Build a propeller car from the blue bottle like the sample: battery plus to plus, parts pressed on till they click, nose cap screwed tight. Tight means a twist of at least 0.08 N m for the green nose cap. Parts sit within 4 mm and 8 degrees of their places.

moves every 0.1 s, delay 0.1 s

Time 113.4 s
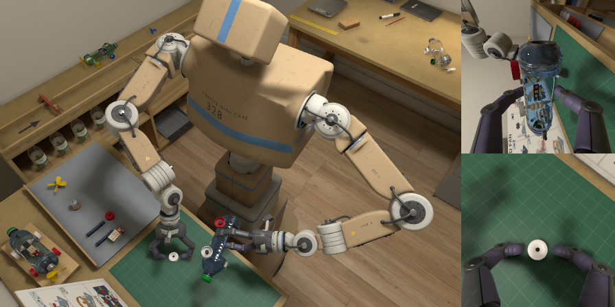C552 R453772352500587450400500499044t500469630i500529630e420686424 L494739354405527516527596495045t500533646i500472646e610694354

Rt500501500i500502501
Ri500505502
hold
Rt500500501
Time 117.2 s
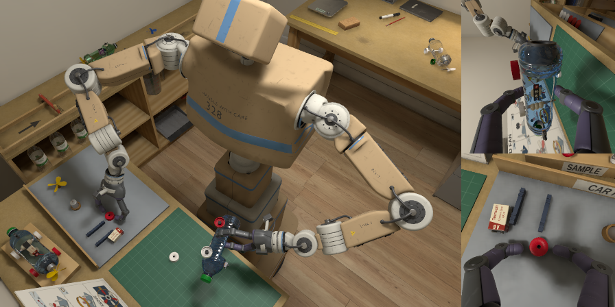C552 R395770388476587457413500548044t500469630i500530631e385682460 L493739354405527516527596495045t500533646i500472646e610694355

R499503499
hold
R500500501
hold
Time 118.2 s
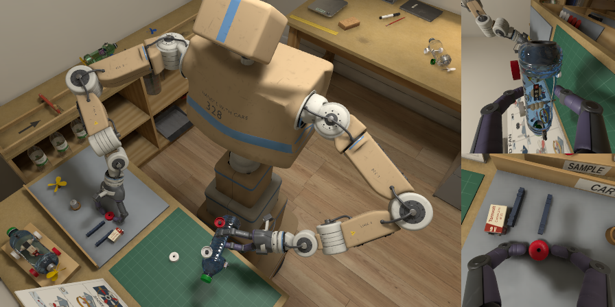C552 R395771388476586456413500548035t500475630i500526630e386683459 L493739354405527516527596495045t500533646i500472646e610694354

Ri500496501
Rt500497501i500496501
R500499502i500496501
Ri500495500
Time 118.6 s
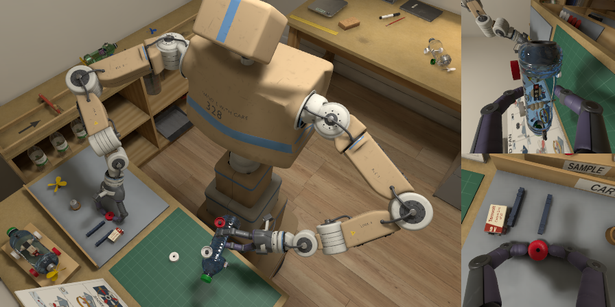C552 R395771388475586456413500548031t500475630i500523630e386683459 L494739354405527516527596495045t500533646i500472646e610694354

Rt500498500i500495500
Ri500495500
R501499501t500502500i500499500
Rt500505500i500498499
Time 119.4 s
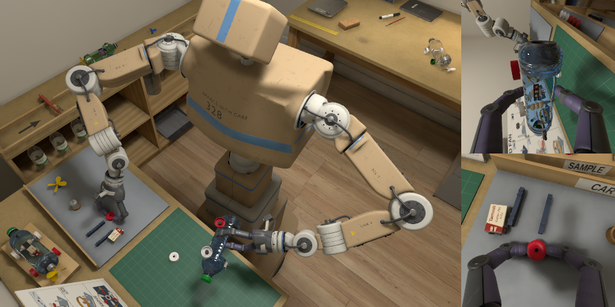C552 R395771388476587456413500548026t500476629i500518630e386683459 L494739354405527516527596495045t500533646i500472646e610694355

Rt500502500i500496499
hold
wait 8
R500494501
R500487501
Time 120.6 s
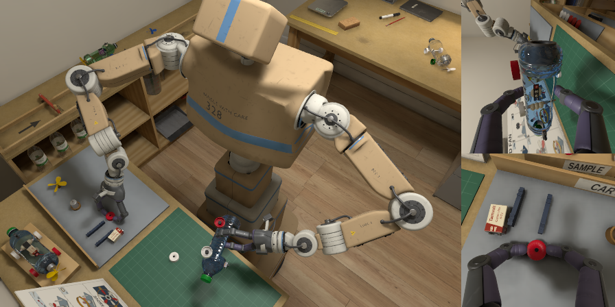C552 R395771388476587456413500548026t500476630i500519630e386683459 L494739354405527516527596495045t500533646i500472646e610694355

R504476500500499500500
R511469500500497500500
R528470496501493500500t500503499e506481486
R545475493501489500500i500495498e511482476
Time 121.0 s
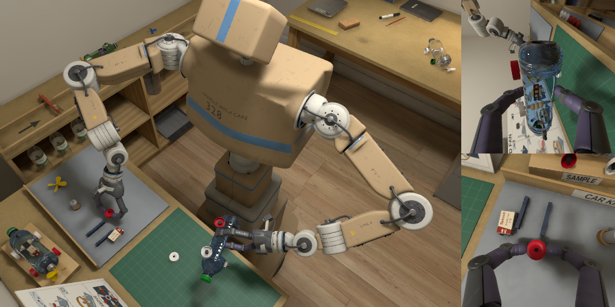C552 R396764387476586456412500547026t500476630i500519630e385678459 L493739354405527516527596495045t500533646i500472646e610694355

R557480491502486500500t500504498i500494497
R561484490501484499500t500503499i500496499
R560491490501484499500
R558497491500485500500
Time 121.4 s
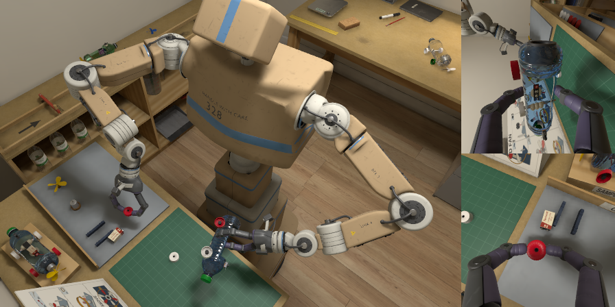C552 R418755383485587453405500530026t500476630i500519630e391672449 L494739354405527516527596495045t500533646i500472646e610694355

R559505491500485500500
R559512491499484500500
R558516491499484499500
R557518492499485499500i500495498
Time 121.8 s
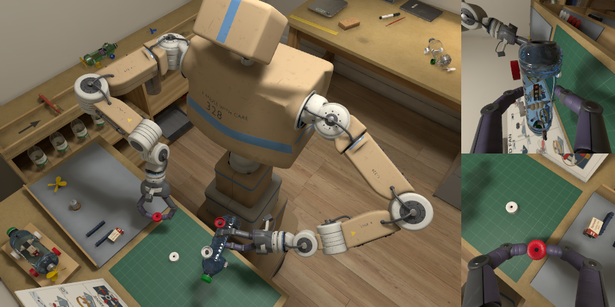C552 R442756378495587451400499509026t500476630i500519631e402674436 L494739354405527516527596495045t500533646i500472646e610694355

R544519494499489500500i500494498
R528520497499493500500t500504498i500493497
R512518500499496499500
R503515501t500505498i500492497 Lt500483496i500523493
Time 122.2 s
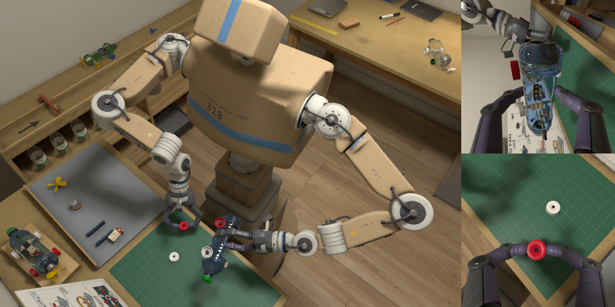C552 R461765375503587451400499492026t500476630i500519631e412682428 L494739354405527516527596495045t500533646i500472646e610694354

R499509502t500503499i500495498
Ri500496498
hold
hold
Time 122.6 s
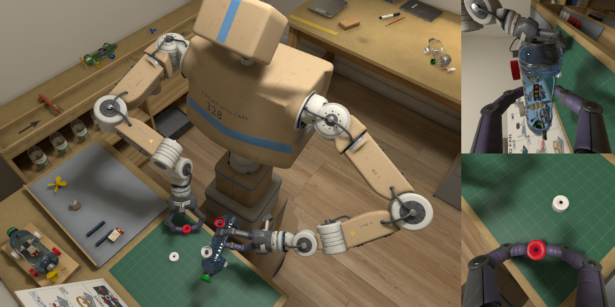C552 R462769375505587450400500491026t500476630i500519631e412685429 L494739354405527516527596495045t500533646i500472646e610694354

R500498501
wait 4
R499498502
hold
hold
hold
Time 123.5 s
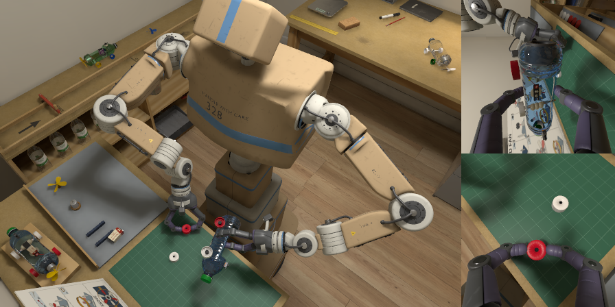C552 R462769375505587450400500491026t500476630i500519631e412685429 L494739354405527516527596495045t500533646i500472646e610694354

R500502501
R500505501
R500506500
R500505500
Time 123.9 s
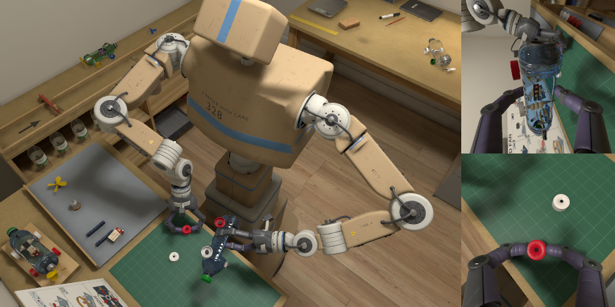C552 R462771375505587450400500491026t500476630i500519631e412686429 L494739354405527516527596495045t500533646i500472646e610694354

hold
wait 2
Rt500501499i500498499
Rt500501500i500499500
Rt500498500i500502500
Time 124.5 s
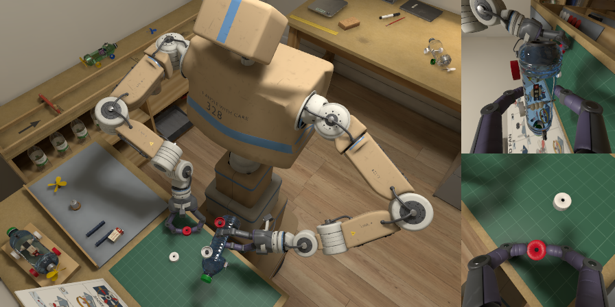C552 R462772374505587450400500491026t500476630i500519631e412687429 L494739354405527516527596495045t500533646i500472646e610694354

Rt500496500i500504500
Rt500492500i500510500
Rt500494500
Rt500498500i500506500
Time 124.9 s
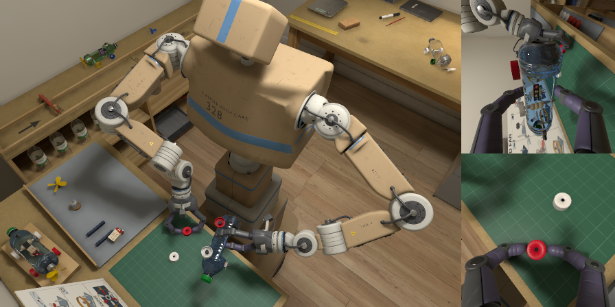C552 R462772374505587450400500491035t500472630i500523631e412687429 L494739354405527516527596495045t500533646i500472646e610694354

Rt500501500
Rt500502500
hold
hold
R499492504
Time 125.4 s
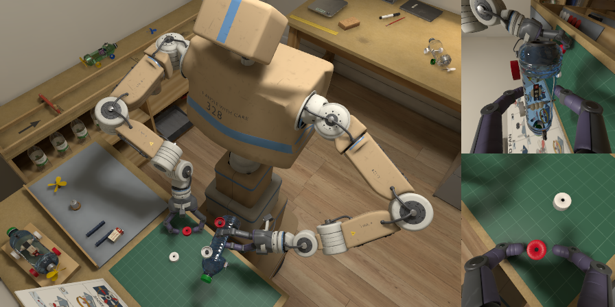C552 R462772374505587450400500491042t500470630i500529631e412687429 L494739354405527516527596495045t500533646i500472646e610694354

R499484506
R499474508
R499469508500502499500
R497467506501509494500
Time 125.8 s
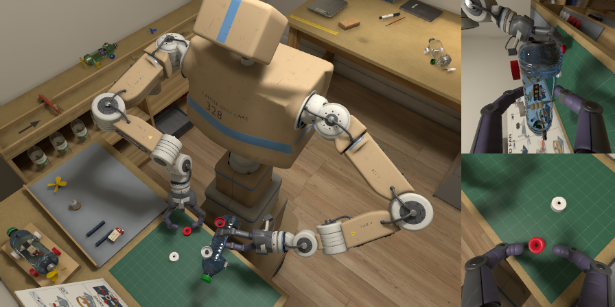C552 R462765376505587450400500491042t500470630i500529631e411683429 L494739354405527516527596495045t500533646i500472646e610694354

R495470503503518487500 L498499502
R493477499505527480500e487491509 L492502505
R491483496507534475500 L484506508499500499500
R490486494509539472500 L474511511
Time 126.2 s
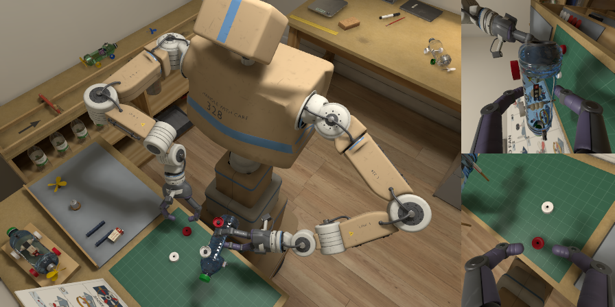C552 R460754377509587452404521520042t500470630i500529631e407677431 L492740355405527516526596495045t500533646i500472646e609695354

R490487494510541471500 L467514513
R490486493512543471500 L464515515500500498500
R490486494513544470500 L464515515
R490488494514541473500 L468514514499499499500
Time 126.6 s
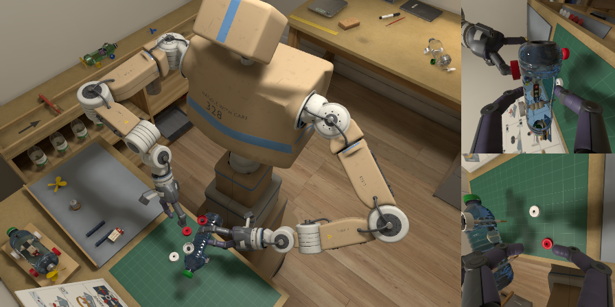C552 R456749374519588457447546571042t500470630i500529631e402679436 L478747360406529516528596494045t500533646i500472646e598703351

R490489494514540474500 L472513512499499499500
R491489494516541475500 L478511510
R491489494517541475500 L484509508
R492489494518541475500 L488508506e485506498
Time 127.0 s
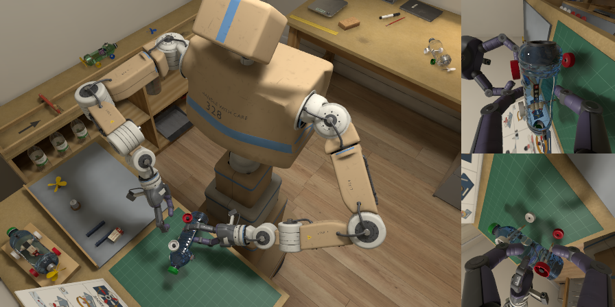C552 R452746371527588461504540592042t500470630i500529631e399682439 L468752364406530515529595494045t500533646i500472646e587710350

R493490494517537478500 L492505504
R499492494515530483500 L495502503
R507494493511521488500
R514495493506512493500
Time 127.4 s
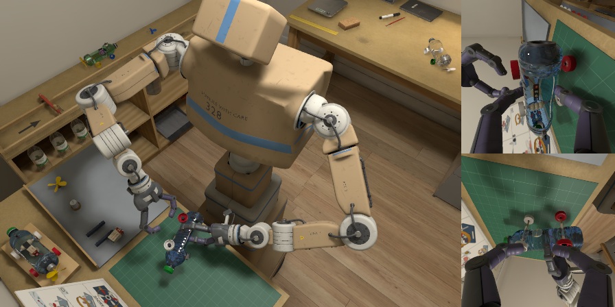C552 R450742368536587466561506579042t500470630i500529631e400683439 L464755366406530515529595494045t500533646i500472646e583712350

R519497493
R519498494500501500500
R516498496
R509498498
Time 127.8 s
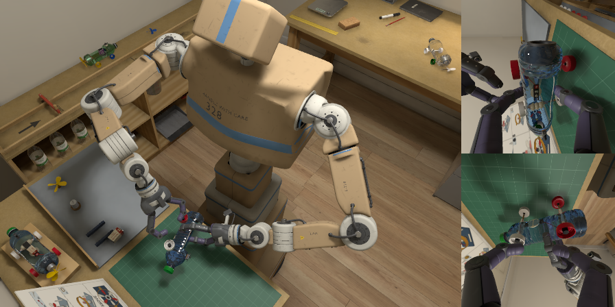C552 R457741364537587466567500574042t500470630i500529631e404683434 L465755365406530515529595494045t500533646i500472646e583712350

hold
hold
hold
hold
hold
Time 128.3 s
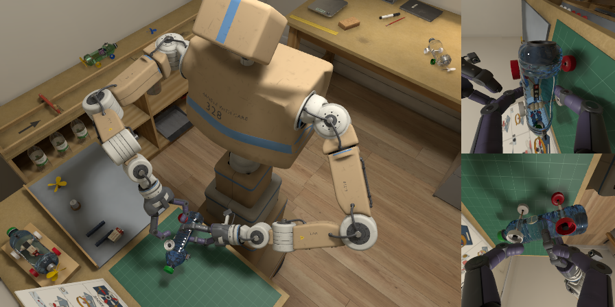C552 R459741364537587466567500574042t500470630i500529631e406683433 L465755365406530515529595494045t500533646i500472646e583712350

hold
Rt500506500i500495500 L500500502
L501501502499500501500
Ri500495500 L501502502
Rt500503500i500495500 L501503502499500501500
Ri500495500 L500504502
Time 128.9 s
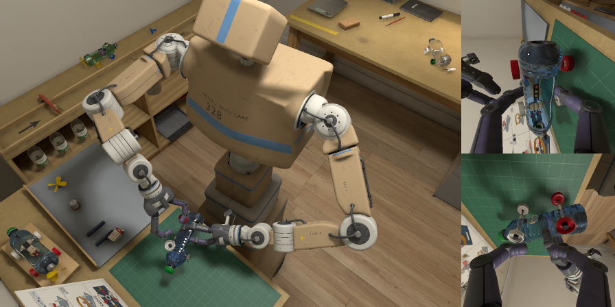C552 R459741364537587466567500574032t500476630i500524631e406683433 L465756365405529514528596493045t500533646i500472646e583713351

Rt500497500i500495500 L500504501
Ri500495500 L500503501500499501500
Ri500495500 L500502501
Ri500495500 L500502502
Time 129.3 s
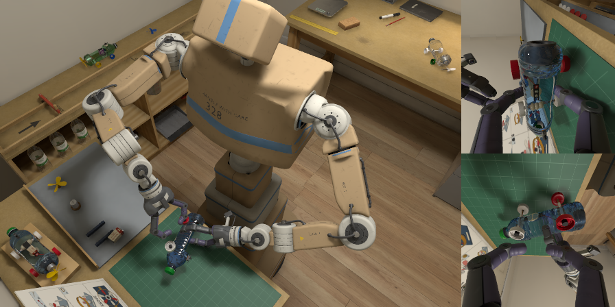C552 R459741364537587466567500574028t500474630i500518631e406683433 L465758366405528514527596493045t500533646i500472646e583714351

Ri500495500 L500502501
Ri500495500
Ri500495500
Ri500495500
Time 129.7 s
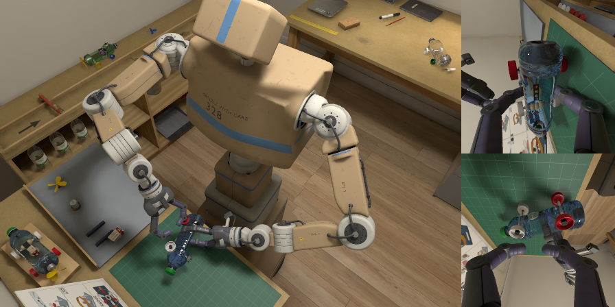C552 R459741364537587466567500574023t500474630i500513631e406683433 L465759365405528514527596493045t500533646i500472646e583715352

Ri500495500
Ri500495500
Rt500504499i500499499
Rt500507499i500497498
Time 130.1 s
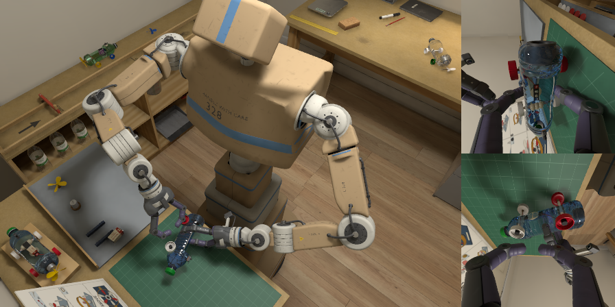C552 R459741364537587466567500574017t500474630i500507631e406683433 L465759365405528514527596493045t500533646i500472646e583715352

Rt500509500i500497500
Rt500507501
Rt500506501
Rt500505500
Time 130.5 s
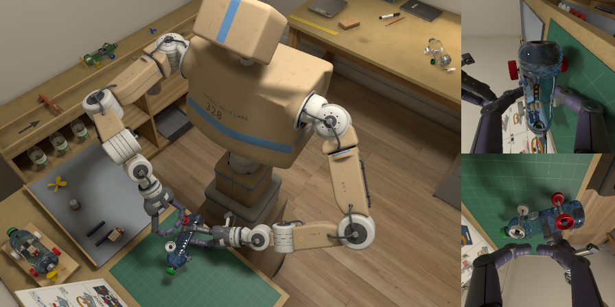C552 R459741364537587466567500574006t500482630i500505631e406683433 L465759365405528514527596493045t500533646i500472646e583715352

Rt500506500
R500499500t500506500
R497502493t500505500
R494506485t500505500
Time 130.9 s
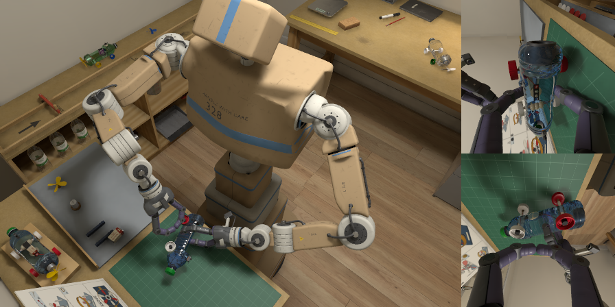C552 R459741364537587466567500574000t500489630i500504631e406683433 L465759365405528514527596493045t500533646i500472646e583715352

R491511478500500500500t500501499i500499499
R491514476t500502498i500496497
R493514483500500500500
R496512493i500496498 L500498502
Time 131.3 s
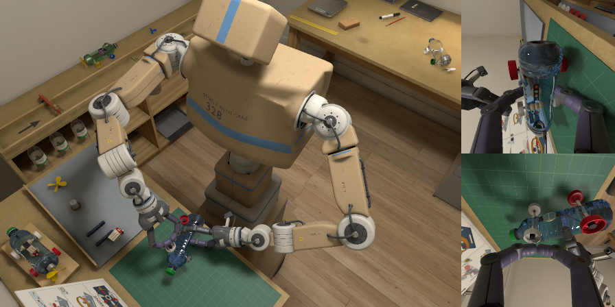C552 R455747354538587467566500575000t500491630i500505631e411683429 L465759365405528514527596493045t500533646i500472646e583715352

R498509500
R499507503
R499507504
R499510504t500509495i500486491
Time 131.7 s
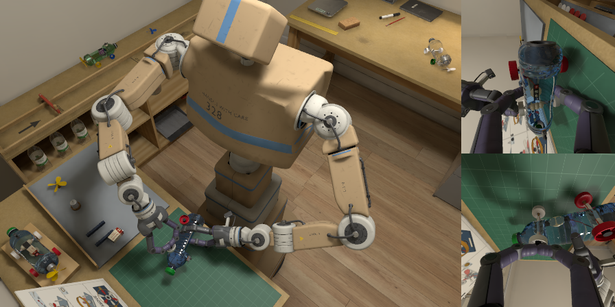C552 R455750353538586467566500575000t500492629i500504630e413684428 L465758366405528514527596493045t500533646i500472646e583715352

R499512504t500516489i500476481
R499513505t500519486i500471475
R499512505i500472477
Rt500518488i500472478
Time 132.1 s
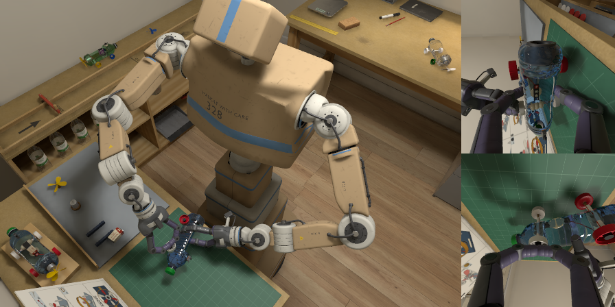C552 R455751353538586466566500575000t500493627i500504627e413685428 L465758366405528514527596493045t500533646i500472646e583715352

R499509503
R500506502
R500503502
R500500502
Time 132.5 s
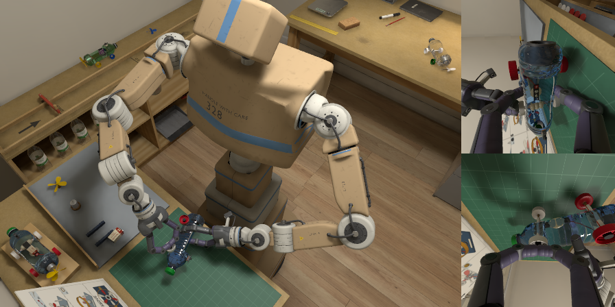C552 R454750353538586466567500575000t500493627i500504628e413685428 L465758366405528514527596493045t500533646i500472646e583715352

R501500502i500472477
hold
Ri500472476
hold
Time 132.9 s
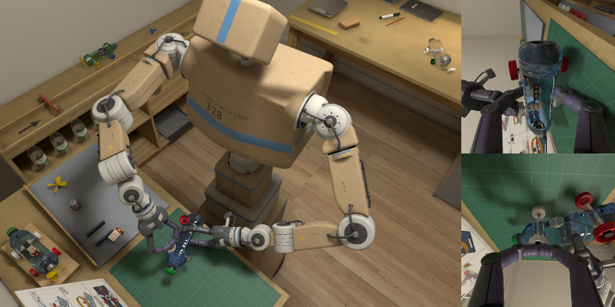C552 R455750353537587467567500575000t500493628i500503629e414685428 L465758366405528514527596493045t500533646i500472646e583715352

R500500503
R500495503
R501490505t500518486
R503486511
R507487521
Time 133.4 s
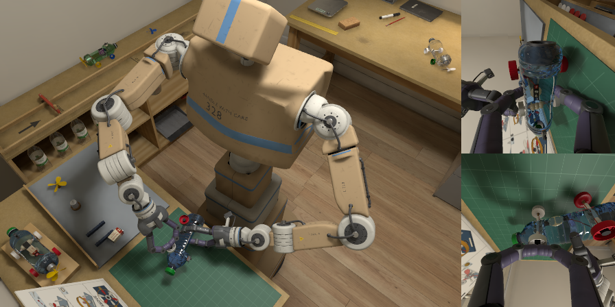C552 R455749353537587467567500575000t500493628i500503629e413684428 L465758366405528514527596493045t500533646i500472646e583715352

R511493532
R514498540
R514500541
R512502535
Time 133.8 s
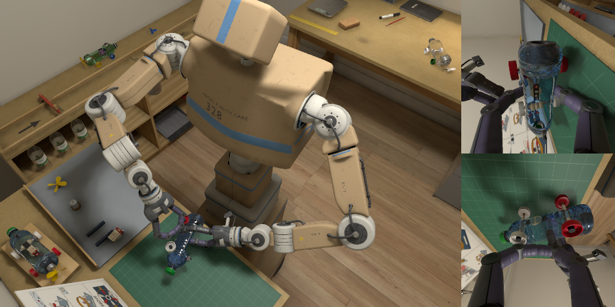C552 R458746362537587466567500574000t500493628i500503629e406687434 L465758366405528514527596493045t500533646i500472646e583715352

R509506525t500515489i500476480
R505509514t500511491i500481485e496505505
R502509507t500507494i500487490
R499508505t500503497i500493494
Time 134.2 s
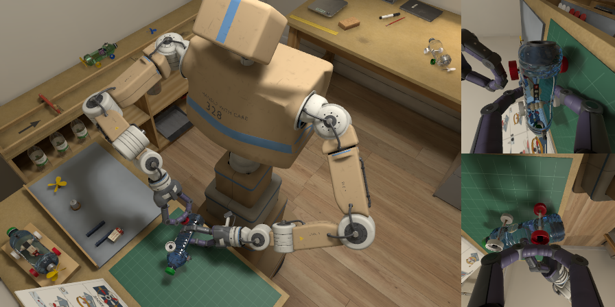C552 R463748374537586466567500574000t500493628i500503629e402690438 L465758366405528514527596493045t500533646i500472646e583715352

R499507503t500499499i500499498
R499508503t500502499i500496498
R499509504t500510495i500485490
R499511504t500517489i500476480
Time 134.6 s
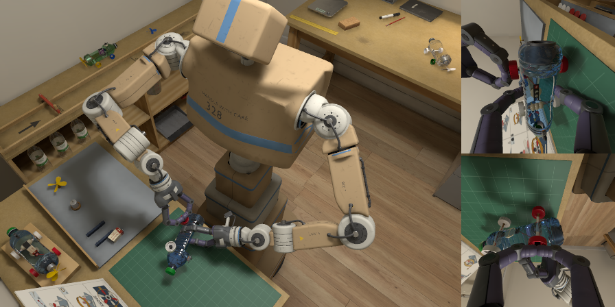C552 R463750375538586466567500575000t500491626i500503627e402691439 L465758366405528514527596493045t500533646i500472646e583715352

R499511503t500518489i500474479
hold
R499508503
R500506502
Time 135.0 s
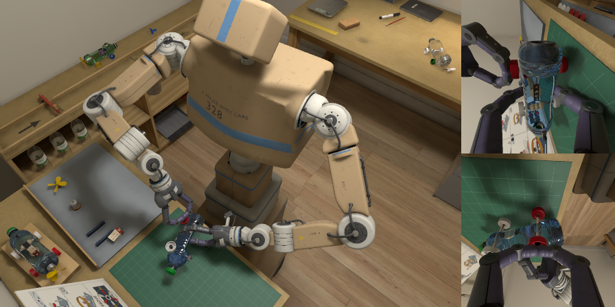C552 R463751375538586466567500575000t500493626i500504626e402692439 L465758366405528514527596493045t500533646i500472646e583715352

R500502501i500473479
R501499500t500518489i500472479
hold
R501500501i500472477
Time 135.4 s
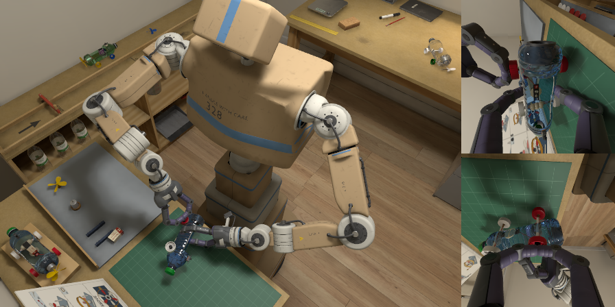C552 R463750375537587467567500575000t500493627i500503628e402691438 L465759366405528514527596493045t500533646i500472646e583715352

Rt500518487
Ri500472476
R500500502i500473476
R500493501t500510492i500482485
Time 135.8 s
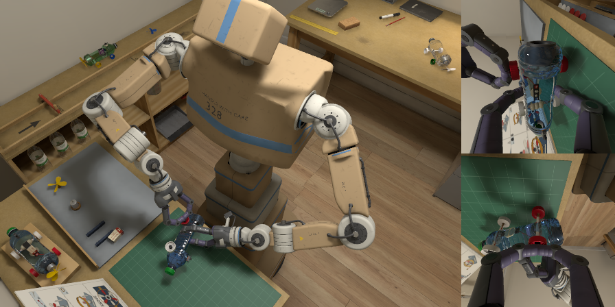C552 R463750375538587467567500575000t500493628i500503629e402691438 L465758366405528514527596493045t500533646i500472646e583715352

R500486501t500495500i500502497
R500478500t500485503i500518502e499483497
R499475498t500484503i500520502e499476496
R495478488e503477493 L500497501
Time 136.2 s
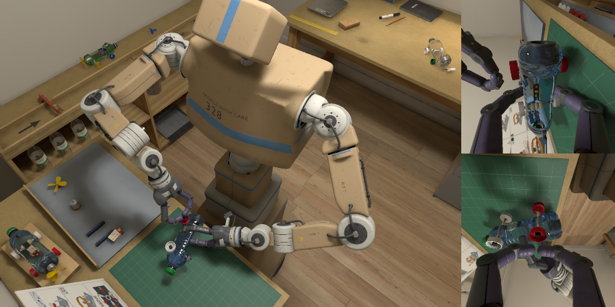C552 R463744375538587467567500575010t500484630i500511629e402688438 L465758366405528514527596493045t500533646i500472646e583715352

R492486479i500508501e508483490 L500495501
R491493475e511491489 L500491501
R493496479t500500499e510493491 L500488501
R496498489e507498494 L500489501
